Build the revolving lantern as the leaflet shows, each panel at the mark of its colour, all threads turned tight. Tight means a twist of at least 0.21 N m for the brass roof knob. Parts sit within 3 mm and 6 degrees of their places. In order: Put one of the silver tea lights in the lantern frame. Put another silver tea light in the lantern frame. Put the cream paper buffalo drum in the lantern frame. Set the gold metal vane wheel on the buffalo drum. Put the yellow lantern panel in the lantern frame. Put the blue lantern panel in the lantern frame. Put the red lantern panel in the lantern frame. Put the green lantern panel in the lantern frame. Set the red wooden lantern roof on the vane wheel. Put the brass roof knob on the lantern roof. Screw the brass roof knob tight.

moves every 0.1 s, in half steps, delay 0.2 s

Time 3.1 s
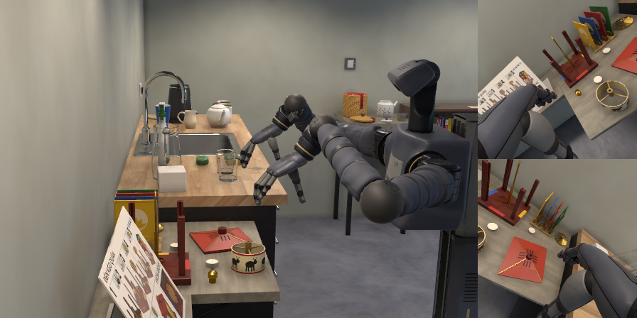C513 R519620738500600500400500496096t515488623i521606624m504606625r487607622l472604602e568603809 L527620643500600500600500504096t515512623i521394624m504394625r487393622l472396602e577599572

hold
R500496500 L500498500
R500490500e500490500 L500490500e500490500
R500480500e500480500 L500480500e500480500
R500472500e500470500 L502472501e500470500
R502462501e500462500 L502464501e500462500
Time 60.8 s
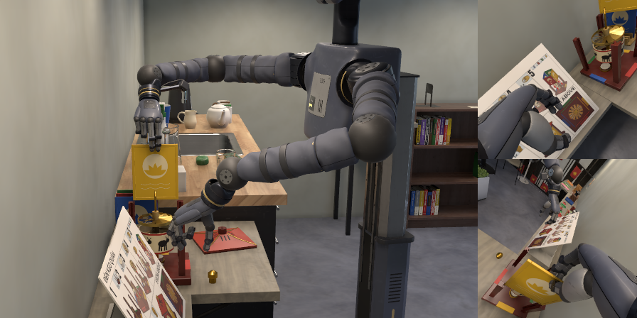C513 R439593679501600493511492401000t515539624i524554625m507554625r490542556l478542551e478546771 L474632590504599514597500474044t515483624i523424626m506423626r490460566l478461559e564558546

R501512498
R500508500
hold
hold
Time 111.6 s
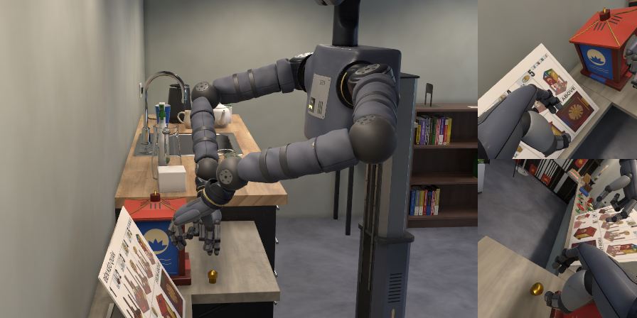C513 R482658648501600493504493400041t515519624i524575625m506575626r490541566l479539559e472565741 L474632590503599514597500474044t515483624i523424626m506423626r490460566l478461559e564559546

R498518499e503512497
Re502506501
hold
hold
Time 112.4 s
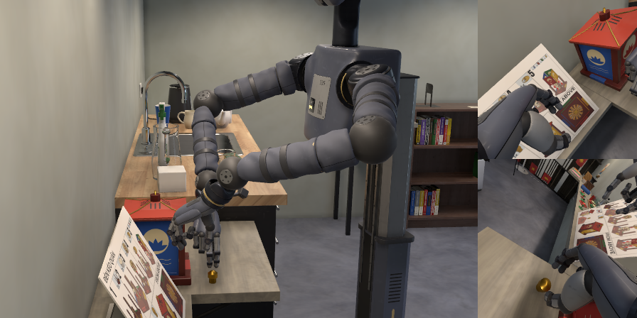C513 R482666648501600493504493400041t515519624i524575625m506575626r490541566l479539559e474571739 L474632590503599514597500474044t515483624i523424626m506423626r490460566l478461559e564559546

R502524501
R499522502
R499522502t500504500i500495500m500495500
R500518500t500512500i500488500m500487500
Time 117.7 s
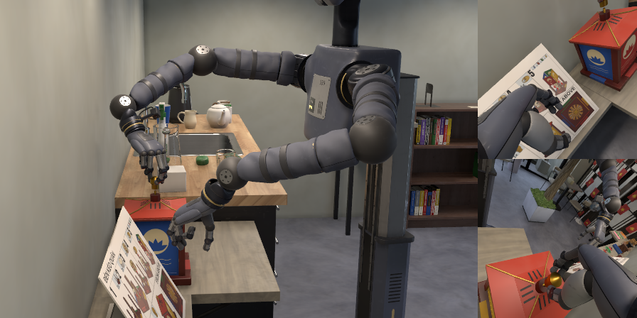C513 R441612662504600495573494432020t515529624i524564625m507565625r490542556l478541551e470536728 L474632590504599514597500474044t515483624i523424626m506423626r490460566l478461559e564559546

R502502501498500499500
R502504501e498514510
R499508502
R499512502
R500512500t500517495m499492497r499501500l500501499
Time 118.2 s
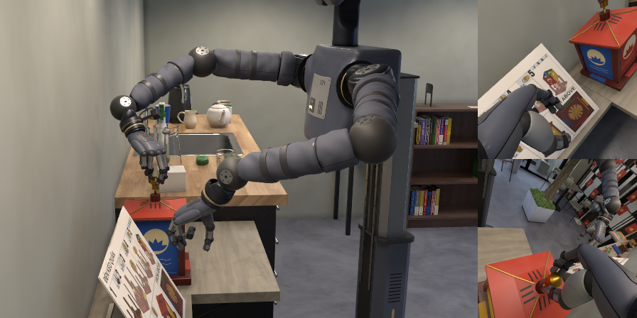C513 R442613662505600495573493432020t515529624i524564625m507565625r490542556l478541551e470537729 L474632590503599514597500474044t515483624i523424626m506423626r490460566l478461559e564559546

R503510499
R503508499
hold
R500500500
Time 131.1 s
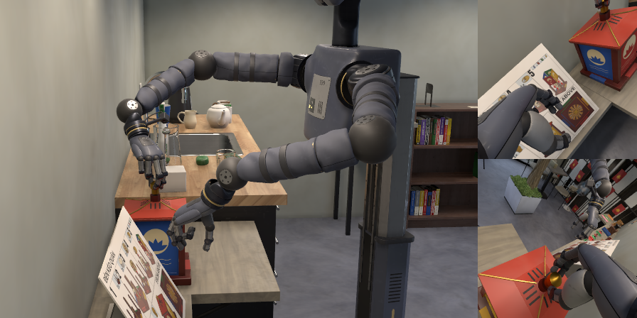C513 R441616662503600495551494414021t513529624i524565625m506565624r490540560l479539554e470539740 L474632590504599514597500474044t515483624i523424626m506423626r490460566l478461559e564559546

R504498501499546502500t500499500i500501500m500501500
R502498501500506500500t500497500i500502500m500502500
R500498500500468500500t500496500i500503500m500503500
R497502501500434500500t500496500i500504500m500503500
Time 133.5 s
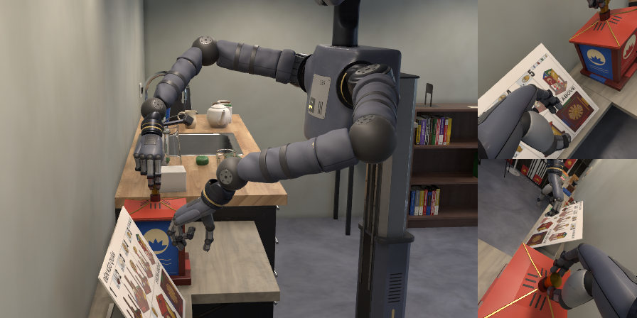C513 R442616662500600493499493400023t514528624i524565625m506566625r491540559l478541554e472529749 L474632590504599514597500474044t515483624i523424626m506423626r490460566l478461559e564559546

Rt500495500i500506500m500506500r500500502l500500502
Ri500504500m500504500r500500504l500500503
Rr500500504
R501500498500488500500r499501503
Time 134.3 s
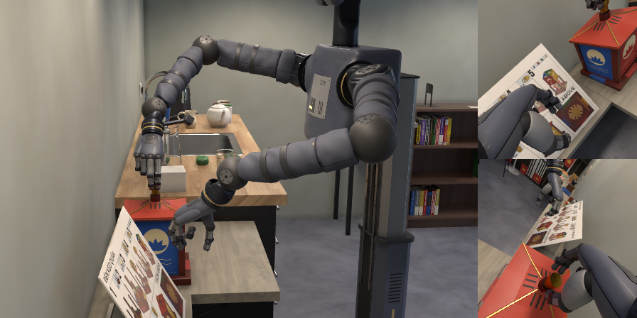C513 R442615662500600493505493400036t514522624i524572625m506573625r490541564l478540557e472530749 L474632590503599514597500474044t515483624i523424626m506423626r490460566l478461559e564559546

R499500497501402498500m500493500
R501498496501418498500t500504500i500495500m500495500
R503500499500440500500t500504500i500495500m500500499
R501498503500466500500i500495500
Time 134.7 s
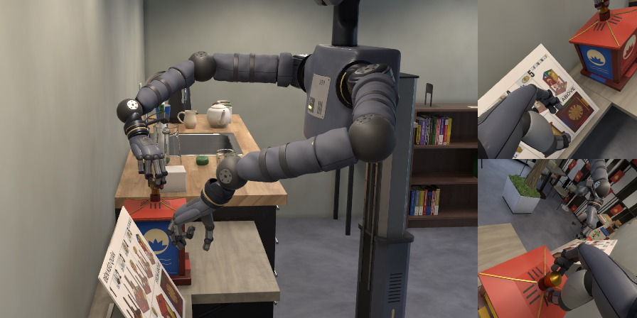C513 R441615662504600494565493424027t515525624i524568625m506567626r490540566l479540559e469542735 L473632590504599513597500474044t515483624i523424626m506423626r490460566l478461559e564559546

Rt500504499i499498499m500497499
R501500503502498501500t501512497i499495498m500493498r500500497l500500498
Rt502519494i498492497m500490497
R500500500502512501500t502516495i499493498m500492497r500500497l500500497
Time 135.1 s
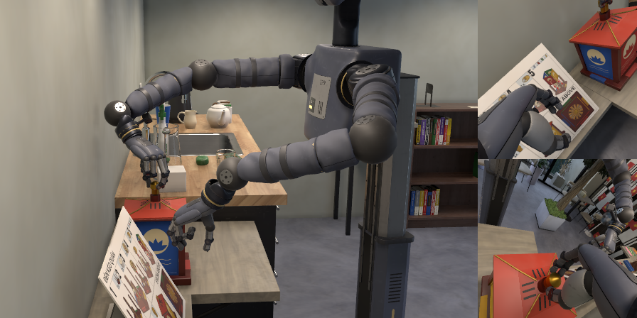C513 R441615662506600495584492446023t515527624i524565626m506566625r490540566l479540559e470546725 L474632590503599514597500474044t515483624i523424626m506423626r490460566l478461559e564559546

R501500503500530500500t502511497i499495499m500494498r500500497
R501500503500556500500l501501498
R501500503500582500500t501512497r500500497l501501498
R503500503500596500500t502514496i499494498m499493498r500500497l500501498e509450599
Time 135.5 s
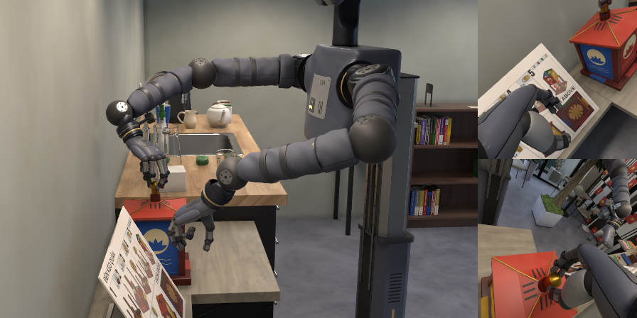C513 R441616662505600496578493438021t515528624i524565625m506564625r490540562l479540556e470545729 L474632590504599514597500474044t515483624i523424626m506423626r490460566l478461559e564559546

R503500503497598501500
R503498503497584501500t501506498i500497499m500497499r499500500
R502498501498560499500t500499500i500501500m501500500r500500502l500500501
R502500501500522500500t501498500i500502500m501501499
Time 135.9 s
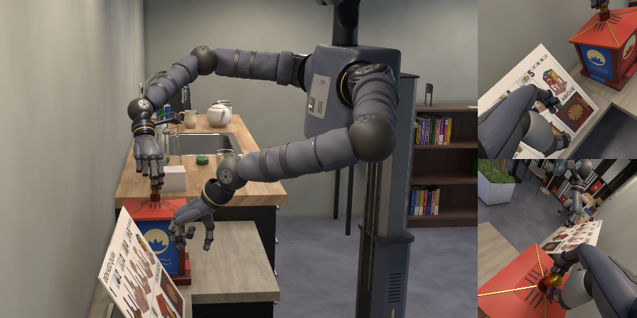C513 R441616662502600494524493403021t515529624i524565625m506564625r491540559l479541554e471535747 L474632590504599514597500474044t515483624i523424626m506423626r490460566l478461559e564559546

R500500500500484500500t501497500i500503500m500502499
R497500501500446500500t501496500i500504500m500504500
R497500501500418500500t500501501i500500501m500500501r499500506l501498505
R498500499500406500500t500504501i500496501m500497501
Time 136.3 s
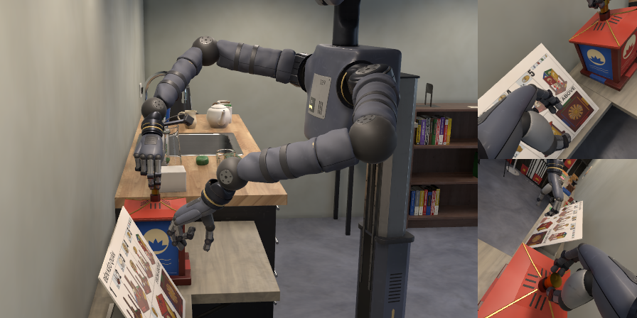C513 R442615662500600493505493400026t515526624i524567625m506567625r491540561l478541555e472531749 L474632590503599514597500474044t515483624i523424626m506423626r490460566l478461559e564559546

R499500497500402500500t500505500m500495500r500500504l500499504
R501500498502418501500t500502499i500498499m500499499l500500501
R503500499502440501500t501508498i499495498m500497498r500500499l500500499
R501498503500466500500t501516495i499492497m500494497r500500497l501500497
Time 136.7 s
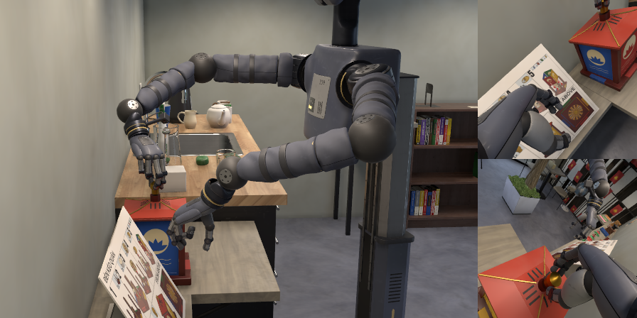C513 R441615662504600494565493424024t515528625i524567626m506566626r490540566l479539560e469543736 L473632590504599513597500474044t515483624i523424626m506423626r490460566l478461559e564559546

Rt501521493i499491497m500492497
Rt500519494i499492498r500500497l501500497
R502498501t500513497i499494499m500495499r500500497
R502498501502512501500t501515496i499493498m499493498r500500497l500500498
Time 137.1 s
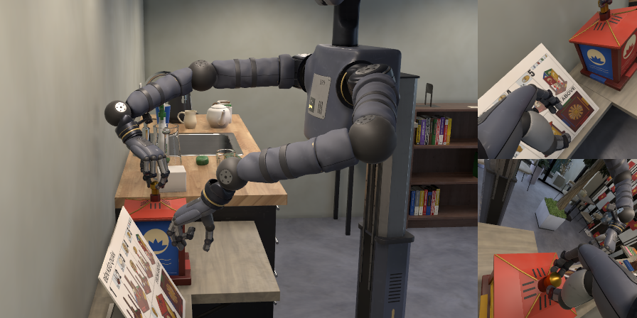C513 R441616662506600495584493446021t516529624i524565625m506565624r490540564l479539557e470547725 L474632590504599514597500474044t515483624i523424626m506423626r490460566l478461559e564559546

R502500501502530501500r500500497l500500498e497480537
R501500503500556500500r500500497l500501498
R501500503500580500500t501513496i499495499m500495498l500501498
R503500503498594499500t502514496r500501498l500501498
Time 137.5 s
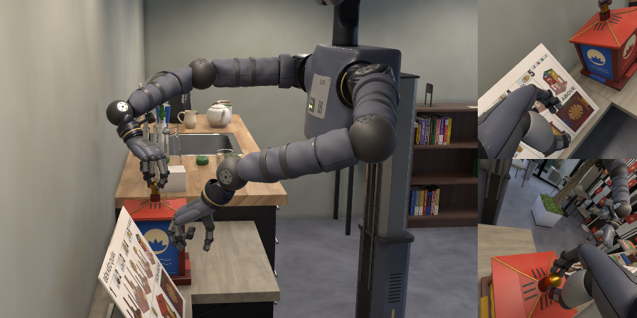C513 R441616662505600496578494437021t515529624i524564625m506565625r490540560l479539555e470545729 L474632590503599514597500474044t515483624i523424626m506423626r490460566l478461559e564558546

R503498503498598499500
R502498501498584499500t501506499i499497499m500497499
R503498499500560500500t500499500i500500499m500499500r500499501l500500501
R502498501500534500500t500498500i500501500m500501500
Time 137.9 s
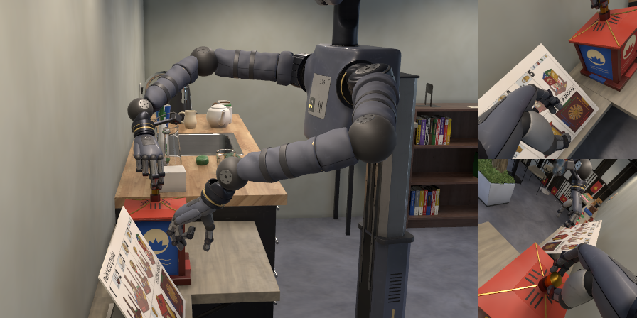C513 R441616662502600494524493403021t514529624i524565625m506566625r491540558l479540552e471536748 L474632590504599514597500474044t515483624i523424626m506423626r490460566l478461559e564558546

Rt501497500i500503500m500502500
R499500502499502502500t501496500i500504500m500504500
Rt501495500i500505500m500505500r500500502l501499502
R499500502500500500500r500500504l501498503
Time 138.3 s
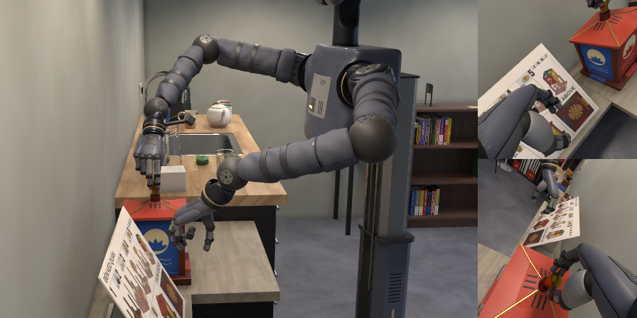C513 R442615662500600493495493400025t514527624i524566625m506567625r491539559l478540553e472528750 L474632590504599514597500474044t515483624i523424626m506423626r490460566l478461559e564558546

R500500500r500500503
R501500498500488500500i500501500r500500502
R501500498500470500500r500500502l500500502
R497502501502444501500
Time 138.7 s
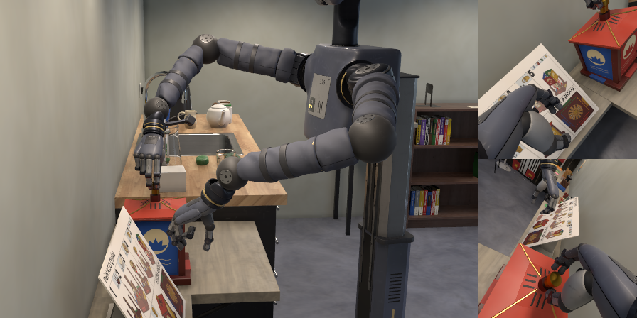C513 R442615663500600493495493400034t515522624i524571625m506572625r491539562l479539556e472528750 L474632590504599513597500474044t515483624i523424626m506423626r490460566l478461559e564558546

R497502501502418501500t500501500i499499500m500499500r499501503l500501503
R496502499500404500500t500506500i499491500m500490500
R497500497501402498500t500502500i499500500m500499500
R501500496501418498500t501508499i500497500m500497499r500501499l500500499
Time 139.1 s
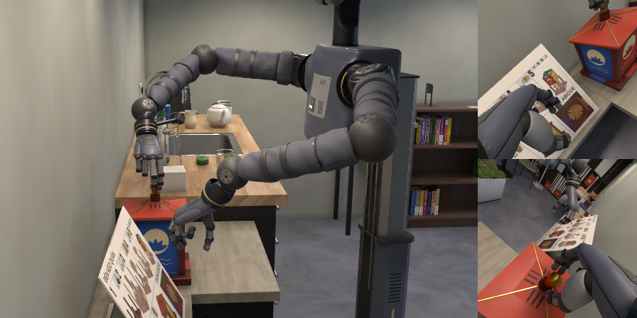C513 R441616663502600494534494406035t515522624i524572625m506572625r490539564l479539558e470538746 L474632590503599513597500474044t515483624i523424626m506423626r490460566l478461559e564558546

R503498499500440500500t501513497i499495498m500496498r500500497l500500497
R504498501500466500500t502519495i499490498m500491497r500500497l501500497
Rr500500497
R502498501t501517495i500491498m500494498r500500497l501501498
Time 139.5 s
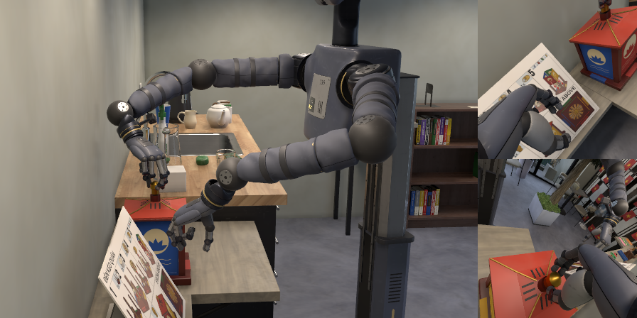C513 R441616662505600496581493441023t515528624i523567625m506567624r490540564l479539558e470547728 L474632590504599514597500474044t515483624i523424626m506423626r490460566l478461559e564558546

Rt501518495m500493498l500500498
R504498501502512501500i499491498r500500497l500500498
R503498503500530500500l500500498e496480541 Le500502500
R503500503500556500500r500501497l500501498
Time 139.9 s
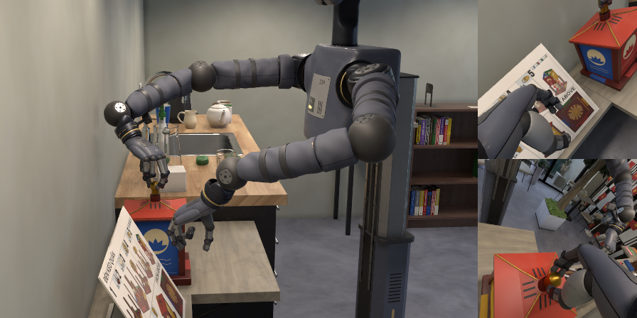C513 R441616662506600496584493446021t515529624i524566625m506565624r490540561l479540555e470547725 L473632590504599514597500474044t515483624i523424626m506423626r490460566l478461559e564558546

R503500503500582500500t503518495l500501498
R503498503500596500500t504517495
R504498501498598499500i499492498r500501499
R504500501497582501500t502507498i499496499m500497499
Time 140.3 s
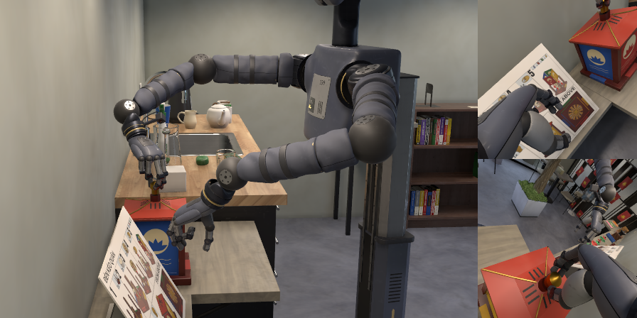C513 R441616662504600495557494418020t514530624i524565625m506565624r490541558l478541552e470542739 L474632590504599514597500474044t515483624i523424626m506423626r490460566l478461559e564559546

R504498501497560501500t500499500i500501500m500500499r500500501l500500501
R502498501500522500500t500498500i500502500m500501500r500499501
R500500500500484500500t500497500i500503500m500502500
R498500499500446500500t500496500i500504500m500503500
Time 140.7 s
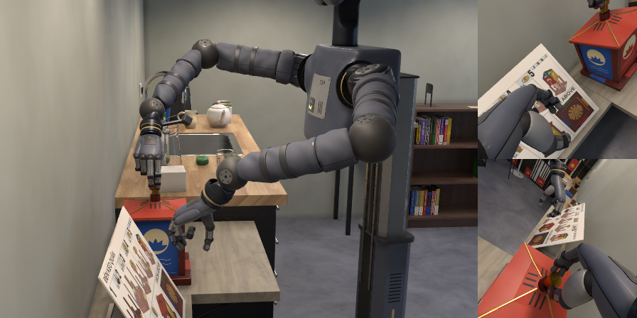C513 R442616662500600493501493400022t513529624i524566625m506566625r490541557l478541552e472531750 L474632590504599514597500474044t515483624i523424626m506423626r490460566l478461559e564559546

R496500501502418501500t502500500i500499500m500500501r500500506l501498506
R496502499500406500500t502500500i500495500m500496500r500500508l501498507
R499502497500402500500t501500500i500495500
R501500498500418500500t501501500i500499500m500499500
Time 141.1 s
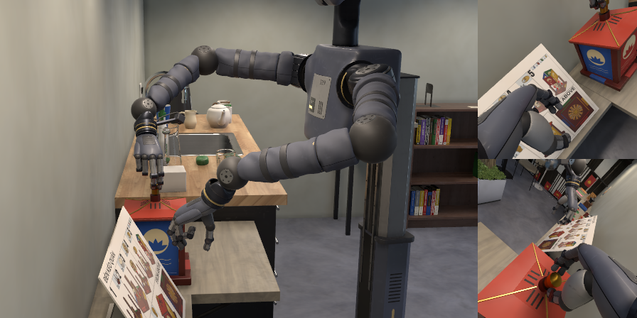C513 R441615663502600494534493406029t514525624i524569625m506569625r490540559l478540554e470539746 L474632591503599513597500474044t515483624i523424626m506423626r490460566l478461559e564559546

R502498501503440499500t501509499i499496499m500497499r500500499l500501499
R501498503502466501500t502516496i499493497m500494497r500500497l501500497
R501498503500486500500t501518495i499492497m500493497l501500497
Ri499492497r500500497l501500497
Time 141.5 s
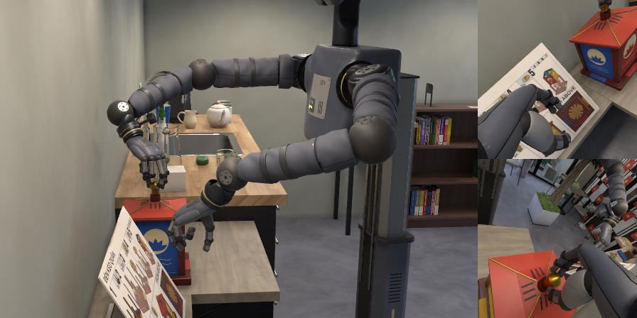C513 R441616662506600496581493441024t515527624i524566626m506565625r490540565l479539559e470547728 L474632590504599514597500474044t515483624i523424626m506423626r490460566l478461559e564559546

Ri499492498r500500497
R501498503500514500500t502518495i499491498m500492497l500500498
R501498503500532500500r500500497l500500498
R503498503500556500500l500500498e496470575
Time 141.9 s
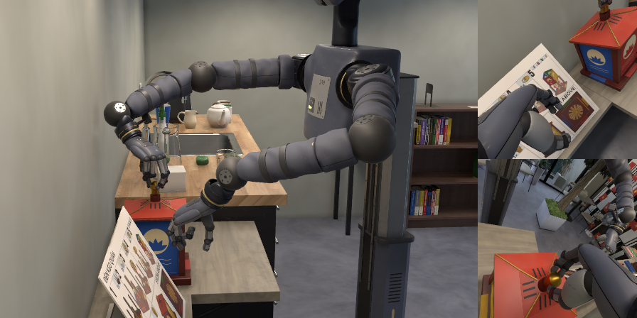C513 R441616662506600496584493446021t515529624i524565625m506564624r490540561l479539556e470548725 L473632590504599514597500474044t515483624i523424626m506423626r490460566l478461559e564559546

R503500503500580500500
R503500503500596500500r499501498l500501498
R504498501500600500500t503516495
R504498501498584499500t501507498i499496499m500497499r500500499l501500500
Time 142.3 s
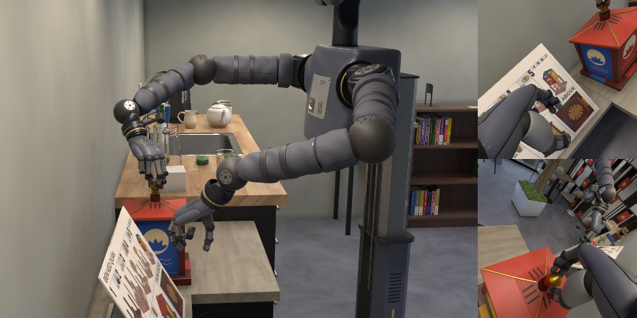C513 R441616662504600495557493418020t514529624i524565625m506565624r491540559l479539553e470542739 L474632590504599514597500474044t515483624i523424626m506423626r490460566l478461559e564559546

R504498501498560499500t500499500i500501500m500501500r501499501l500499501
R502498501500534500500t500498500i500502500m500501500
R502498501499514502500t501497500i500503500m500502500r500500501
Rt501497500i500504500m500503500
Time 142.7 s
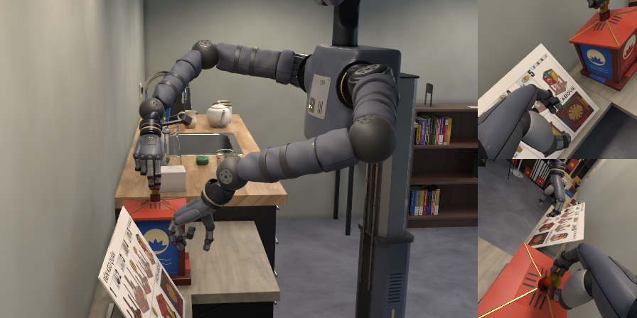C513 R441616662501600493501493400022t513529624i524566625m507566625r491540558l479539553e472531750 L474632590504599514597500474044t515483624i523424626m506423626r490460566l478461559e564559546

Rt501495500i500505500m500506500r500500502l501500502
Rm500504500r500500504l501500503
R500500500500498500500t501497500r500499503l500499503
R500500500500486500500l500500502
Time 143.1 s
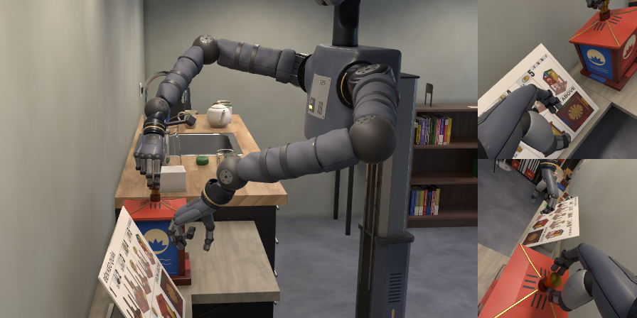C513 R442615662499600493495493400030t514525624i524570625m507570625r491540559l479539554e472529750 L474632590503599514597500474044t515483624i523424626m506423626r490460566l478461559e564559546

R498502499500470500500r499500502l500500502
R498502499500444500500
R498502499502420501500t500501500i500499500m500499500r500501504l500500503
R498500499500406500500t500509500i500490500m500490500
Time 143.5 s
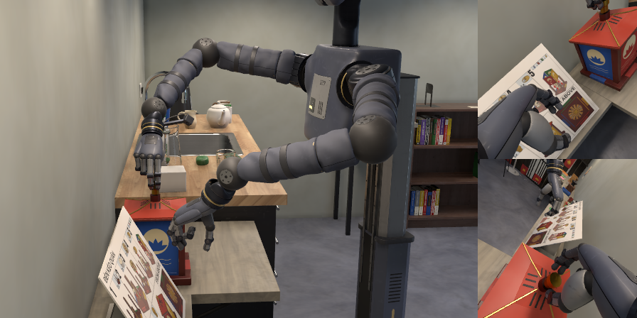C513 R442615662500600493505493400035t515522624i524572625m507572625r491539563l479539557e472533750 L474632590503599514597500474044t515483624i523424626m506423626r490460566l478461559e564559546

R499500497501402498500t500503500i499498500m500499500r500500501
R501500498501416498500t500499500i499499500m500499500r499500500
R503500499500440500500t500503500i499500500m500501500
R501498503502466501500t500503500i501500500
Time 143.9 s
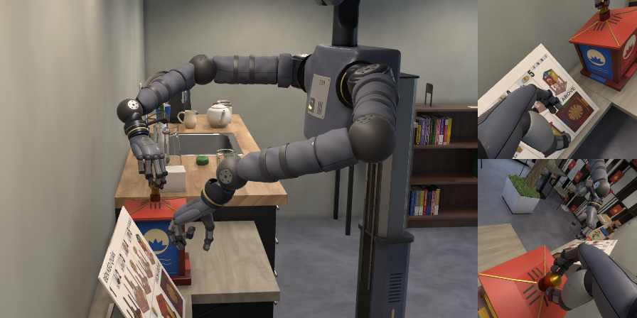C513 R441616662504600494565493424025t515527624i524567626m507567625r490540566l479539560e469545737 L474632590504599513597500474044t515483624i523424626m506423626r490460566l478461559e564559546

Ri501500500
Rt501504499i500497499m500497499l501500499
Rt501511497i499493499m499494498r500501497l501501498
R501500498500512500500t502516495i498491498m499492497r501500497l501500497
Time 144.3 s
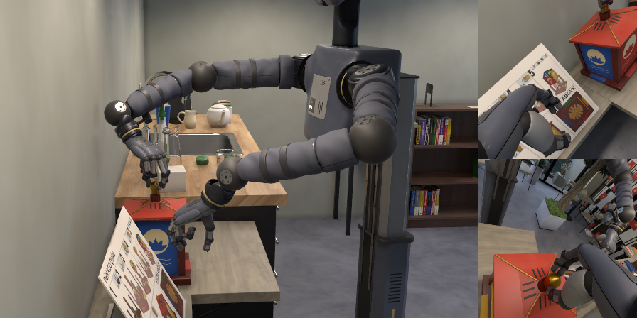C513 R441615662506600496584493446026t515527624i524568625m507568625r490540566l478539560e470548725 L474632590504599514597500474044t515483624i523424626m506423626r490460566l478461559e564559546

R500500500500530500500t502514496i499494498r500500497l501500497
R502500501500556500500t501514496i499493498m500493498r500500497l501500497e497474573
R502500501500582500500t501512497i499494499m500495499r500500497
R502500501499596502500r500500497l500500498
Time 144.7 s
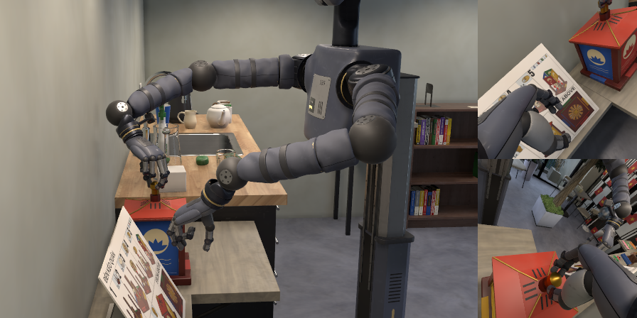C513 R441616662505600496578493438021t515529623i524565625m506566624r490540563l479539557e470547729 L474632590504599514597500474044t515483624i523424626m506423626r490460566l478461559e564559546

R502500501497598501500t501510498i499495499l500500498
R502500501498582499500t500505499i500498499m500498499r500501500l500500499
R500500500498560499500t500499500i500500499m500500499r500500502l500500501
R498500499500522500500t501498500i500502500m500501500
